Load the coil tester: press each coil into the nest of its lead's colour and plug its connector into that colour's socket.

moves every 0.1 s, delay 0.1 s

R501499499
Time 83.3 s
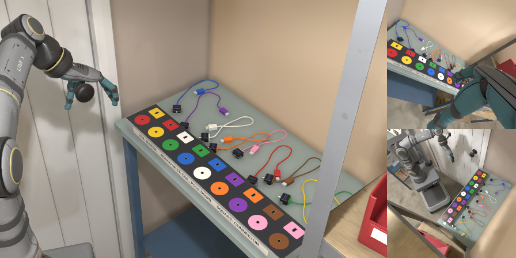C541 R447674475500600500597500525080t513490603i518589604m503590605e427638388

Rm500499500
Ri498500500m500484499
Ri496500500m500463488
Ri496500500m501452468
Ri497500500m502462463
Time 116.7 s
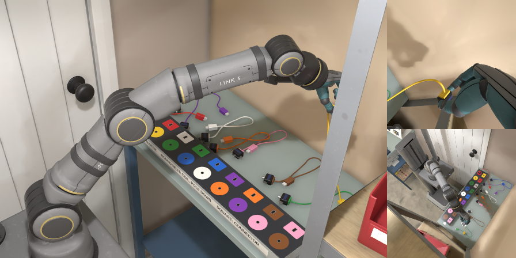C541 R581670471539590481573482566011t513523604i513555605m506537553e473655439

R468495556513496506500
R465498554513497508500
R464499553513497510500
R464499551513497511500
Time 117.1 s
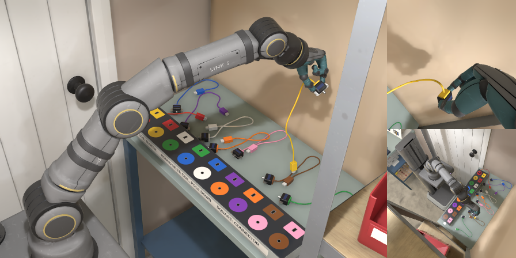C541 R571668490534594497572476566011t513523604i513555605m506537553e469653443

R464498550513497512500
R464498549513498513500
R463498548512498514500
R463498547512498514500
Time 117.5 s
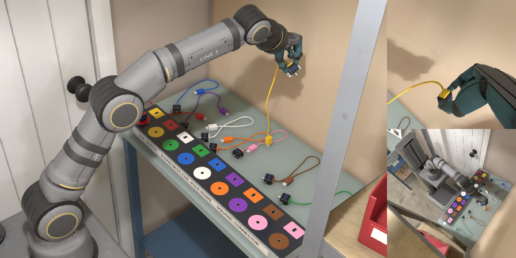C541 R559668508521597512573476564011t513523604i513555605m506537553e467652446

R463498547512498515500
R462499547512498515500
R462500547511498515500
R461500547511498514500
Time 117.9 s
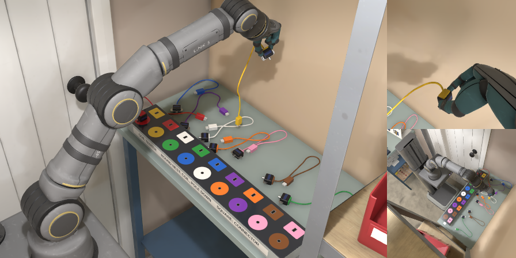C541 R546668524505597525575480563011t513523604i513555605m506537553e466653450

R459501547510498514500
R458504546510498513500
R457509545509498513500
R456518540509499512500
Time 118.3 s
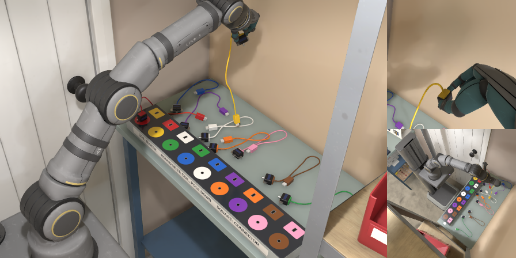C541 R532668540489593536577485562011t513523604i513555605m506537553e464655454

R457528532509499512500
R460540516509499512500
R464548500509498512500e481480479
R465551484509499511500e482479472
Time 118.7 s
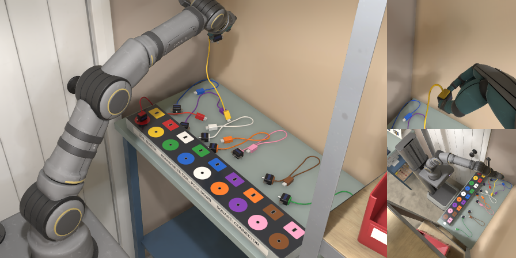C541 R517676552476586545578489562011t513523604i513555605m506537553e459651454

R466550474508499511500
R463547467508500511500
R460543463507499511500
R457540460507500510500t502524491
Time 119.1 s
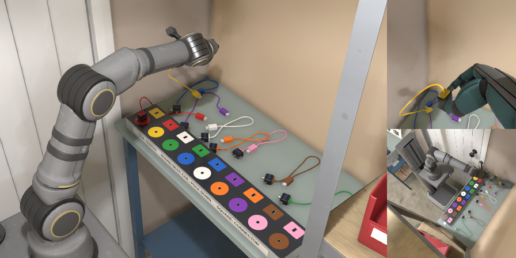C541 R505692546465577553578493562011t513523604i513555605m506537553e453645444

R456537459506500509500
R455535458505500508500
R456535459504499507500
R464541464503499506500
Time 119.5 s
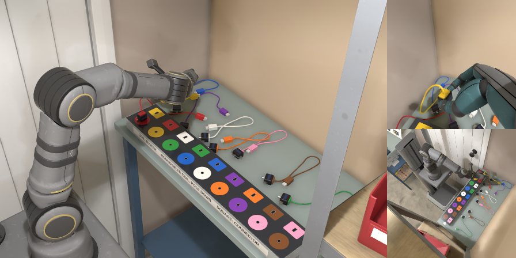C541 R490704533457568559579496562010t512523604i513555605m506537553e445640434

R473548472
R485549482501500503500
R494543490
R499528496
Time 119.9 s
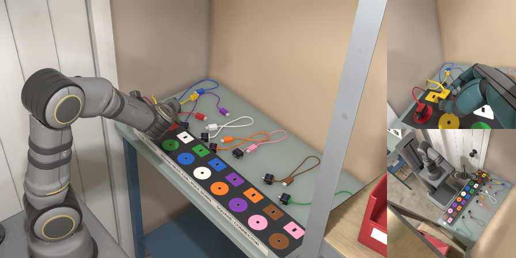C541 R479719523453564561578498562010t512523604i513556605m506537553e443640433

R500515498
R500505499
hold
hold
